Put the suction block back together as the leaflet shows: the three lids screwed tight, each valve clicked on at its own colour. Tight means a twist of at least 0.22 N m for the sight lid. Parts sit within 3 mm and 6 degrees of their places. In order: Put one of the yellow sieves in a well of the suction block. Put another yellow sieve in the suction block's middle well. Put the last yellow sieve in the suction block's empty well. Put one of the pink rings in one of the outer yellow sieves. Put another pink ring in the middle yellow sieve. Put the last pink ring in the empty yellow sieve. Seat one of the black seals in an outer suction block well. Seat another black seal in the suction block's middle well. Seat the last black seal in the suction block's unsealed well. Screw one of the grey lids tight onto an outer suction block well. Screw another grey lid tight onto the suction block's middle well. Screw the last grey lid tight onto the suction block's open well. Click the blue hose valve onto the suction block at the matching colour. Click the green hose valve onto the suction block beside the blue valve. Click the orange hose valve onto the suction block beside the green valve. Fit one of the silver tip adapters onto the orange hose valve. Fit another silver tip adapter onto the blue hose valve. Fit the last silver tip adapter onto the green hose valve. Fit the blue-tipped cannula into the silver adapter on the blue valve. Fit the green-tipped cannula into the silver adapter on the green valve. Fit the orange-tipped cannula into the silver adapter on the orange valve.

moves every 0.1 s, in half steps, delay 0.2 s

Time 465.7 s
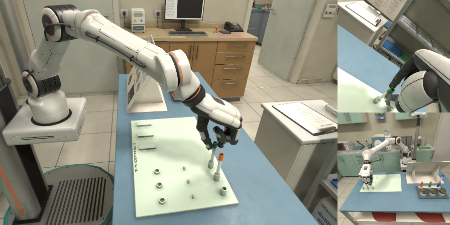C531 R540609385508600501599492515003t522549677i522584678m509562606r486557594l469556585e419535433

Rt500504498i501495498m500500499r500500499l501500499
Rt501509497i501491497m500499495r500500496l501501496
Rt502513496i502488496
Rm500500495r500500496l501501496
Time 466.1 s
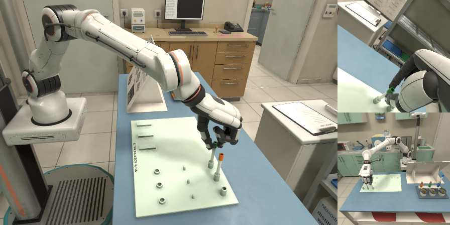C531 R540609385508600501599492515001t521550677i523582678m509562606r486557594l470556585e419535433

Rm500500495r500500496l501501496
R498496501r500500496
R498488501m500500496r499501496l500501497
R497478502m500500496r499501496l500500497
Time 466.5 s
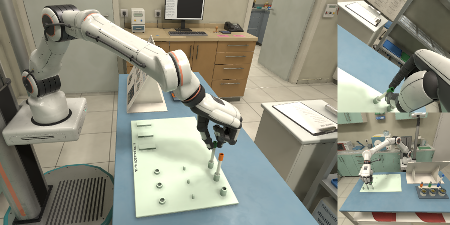C531 R540609385508600501599492515000t521551676i523580678m509562599r486557589l470557580e419535433

R496462501
R497454500m500500496r500501496l500501497
R498460501m500500496l500501497
R498474501
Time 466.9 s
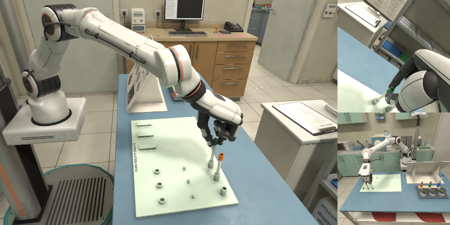C531 R540605385508600501599492515000t521551676i523580678m509562594r486558584l470558576e419534433

R498486501m500501497r500502498l500501498
hold
hold
Rm500501499r499502499
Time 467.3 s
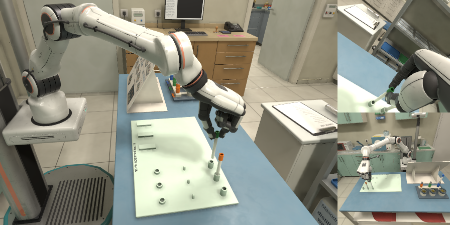C531 R540599385508600501599492515000t521551676i523580678m509562591r486559581l469559573e419534433

R496496505
R495492514
R493486527
R487474551
R484464573
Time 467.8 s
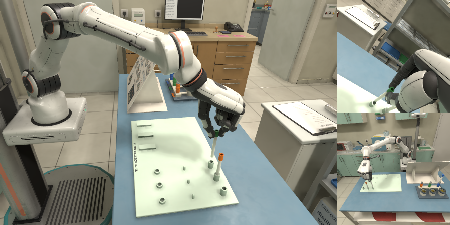C531 R540599386508600501599492515000t521551676i523580678m509564589r485561579l469560572e418533434

R480458588
R479456597
R478456600
R478460602
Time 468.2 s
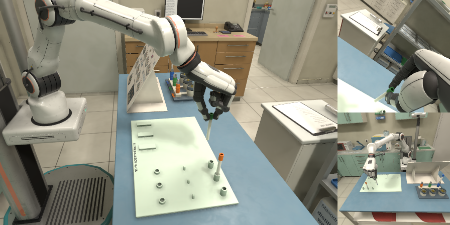C531 R537592402508600501599492515000t521551676i523580678m509564589r485561579l469560572e412525442

R478466600
R479468604501498502500
R477472605
R476478606
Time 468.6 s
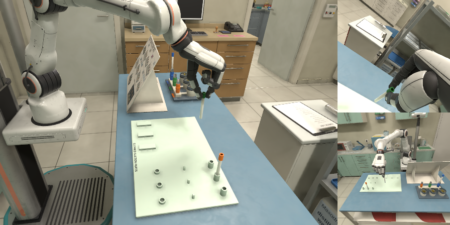C531 R533584424508600501599492515000t521551676i523580678m509564589r485561579l469560572e402518453

R477484605t503512497
R478488607500498500500
R477492608
R477496605
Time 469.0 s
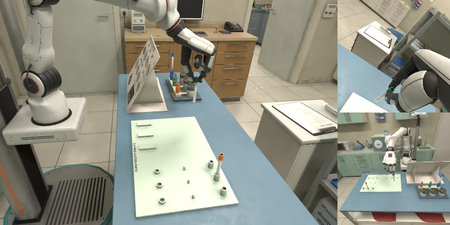C531 R528580447508600501599492515000t522552676i523580678m509564589r485561579l469560572e393513461

R476498606
R477498605
R477496605
R477498605
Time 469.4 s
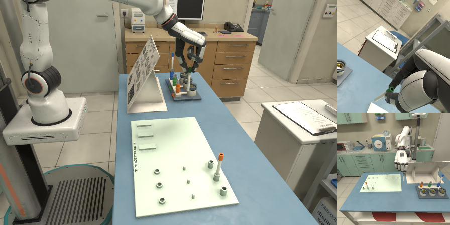C531 R524580471508600500598492516000t523552676i523580678m509564589r485561579l469560572e385511467

R477498608
R477498605
R477498605500498500500
R476502606
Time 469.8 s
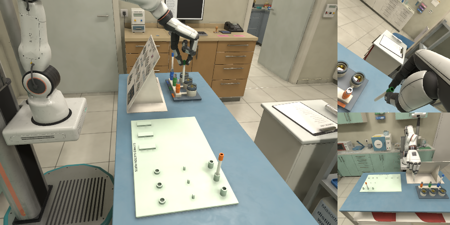C531 R520580494508600500598492516000t523552676i523580678m509564589r485561579l469560572e381511470

R479506604
R479508604
R479510594
R481512583
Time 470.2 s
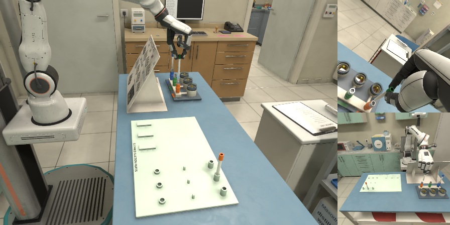C531 R515581517508600500598492516000t523552676i523580678m509564589r485561579l469560572e382511472

R486510559
R490506537
R494502516
Rt501510497i501491497
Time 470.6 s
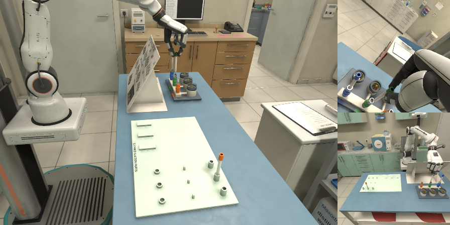C531 R512583533507600500598493516000t523552676i523580678m509564589r485561579l469560572e384512476

Rt500506498i500495498
Rt500505499i500496499m500500501r500500501l501499501
Rm500499502r500499502l501499502
Rm500499503
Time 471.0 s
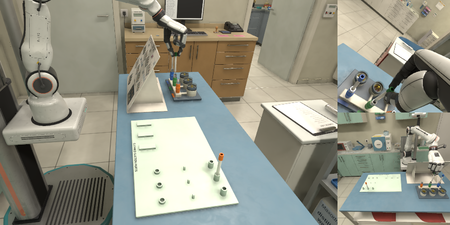C531 R512583535507600500598493516000t522551676i523581678m509564589r485561579l469560572e385512476

R499498496
R500498493
hold
hold
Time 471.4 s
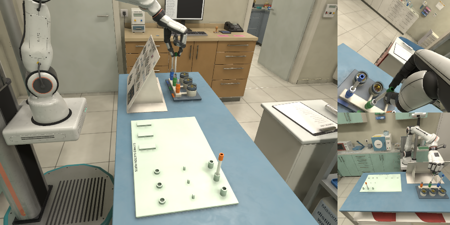C531 R512583534507600500598493516000t522552677i522582678m509563592r486560581l469559574e385512476

hold
R498502497
R495506496
R496508498
R499508498
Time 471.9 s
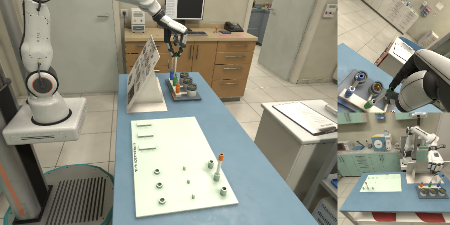C531 R512584534507600500598493516000t522552677i522582678m509563592r486560581l469559574e385512476

R499508498
R498508497
R498508497
R498508497
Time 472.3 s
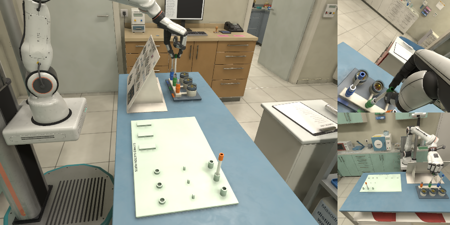C531 R512586534507600500598493516000t522552677i522582678m509563592r486560581l469559574e385512476

R499504498
R499500498
hold
hold
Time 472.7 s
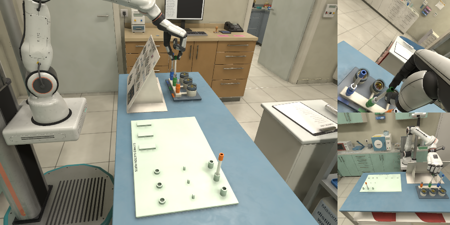C531 R512588534507600500598493516000t522552677i522582678m509563592r486560581l469559574e385512476

R498502497
R498506497
R499508498
R499506498
